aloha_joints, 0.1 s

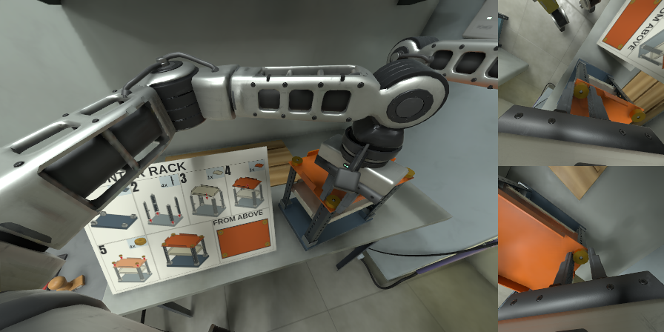R joints 107 24 -115 57 -68 84 124, 581 -208 227, 0 0 -100, 100 -10 0, 27. L joints 94 -3 -85 90 94 -95 -127, 347 -102 227, 0 0 -100, 66 75 0, 26. Torso joints 471. Base. Camera 120 19 508, 70 17 -69, 23 -97 0
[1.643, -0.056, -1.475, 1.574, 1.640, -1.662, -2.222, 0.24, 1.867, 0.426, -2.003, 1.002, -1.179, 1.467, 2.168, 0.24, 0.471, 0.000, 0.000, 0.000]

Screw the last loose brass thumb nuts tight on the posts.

[1.643, -0.056, -1.475, 1.574, 1.641, -1.662, -2.233, 0.19, 1.870, 0.426, -2.008, 1.003, -1.175, 1.465, 2.239, 0.19, 0.471, 0.000, 0.000, 0.000]
